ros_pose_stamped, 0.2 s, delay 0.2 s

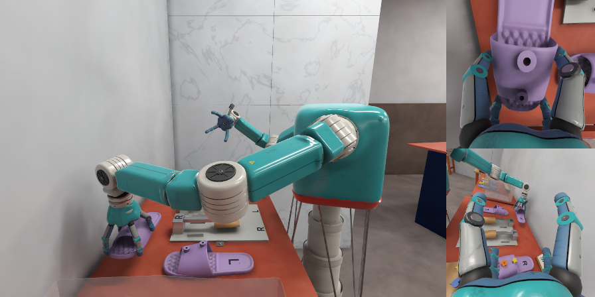R 485 -143 325, 0 100 -10, 92 -4 -40, 126, tips 0 -73 123, 72 0 123, 0 72 123, -72 0 123. L 543 444 77, 5 -16 -99, -46 -88 12, 113, tips 0 68 124, 59 0 126, 0 -58 126, -59 0 125. Base. Camera 105 918 468, 32 -92 -22, -95 -32 0
right_pose: {position: {x: 0.4848, y: -0.1429, z: 0.3252}, orientation: {x: -0.620, y: -0.406, z: -0.367, w: 0.563}}
right_gripper: {position: 0.1261}
right_thumb: {thumb_x: 0.0000, thumb_y: -0.0726, thumb_z: 0.1232}
right_index: {index_x: 0.0724, index_y: 0.0000, index_z: 0.1233}
right_middle: {middle_x: 0.0000, middle_y: 0.0724, middle_z: 0.1233}
right_ring: {ring_x: -0.0724, ring_y: 0.0000, ring_z: 0.1233}
left_pose: {position: {x: 0.5431, y: 0.4444, z: 0.0774}, orientation: {x: 0.968, y: -0.235, z: 0.045, w: 0.074}}
left_gripper: {position: 0.1125}
left_thumb: {thumb_x: 0.0000, thumb_y: 0.0678, thumb_z: 0.1237}
left_index: {index_x: 0.0593, index_y: 0.0000, index_z: 0.1265}
left_middle: {middle_x: 0.0000, middle_y: -0.0582, middle_z: 0.1258}
left_ring: {ring_x: -0.0590, ring_y: 0.0000, ring_z: 0.1250}
base: {forward: 0.0000, left: 0.0000, turn_left: 0.000}

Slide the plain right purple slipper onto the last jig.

right_pose: {position: {x: 0.4845, y: -0.1429, z: 0.3255}, orientation: {x: -0.620, y: -0.406, z: -0.367, w: 0.563}}
left_pose: {position: {x: 0.4851, y: 0.3863, z: 0.1250}, orientation: {x: 0.987, y: -0.131, z: 0.054, w: 0.070}}
left_gripper: {position: 0.0968}
left_thumb: {thumb_x: -0.0010, thumb_y: 0.0654, thumb_z: 0.1249}
left_index: {index_x: 0.0535, index_y: 0.0010, index_z: 0.1264}
left_middle: {middle_x: -0.0020, middle_y: -0.0502, middle_z: 0.1268}
left_ring: {ring_x: -0.0484, ring_y: 0.0010, ring_z: 0.1260}
base: {forward: 0.0000, left: 0.0000, turn_left: -0.001}
